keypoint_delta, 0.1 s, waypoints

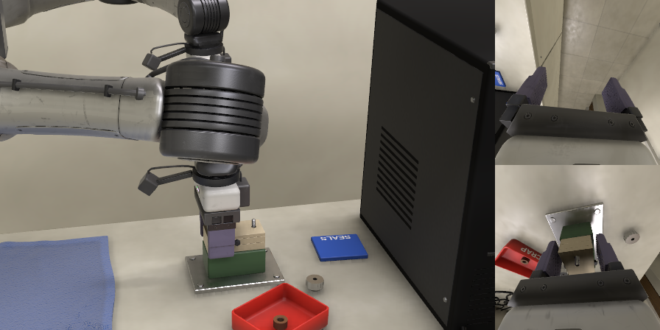R -42 585 1013, 0 100 0, -22 0 98, 58. L -75 489 1341, 0 100 0, -23 0 97, 94. Camera 650, 0 42 91, 100 -1 0

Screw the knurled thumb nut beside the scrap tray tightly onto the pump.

R500500500499499500500500500 L500500500500500500500500500
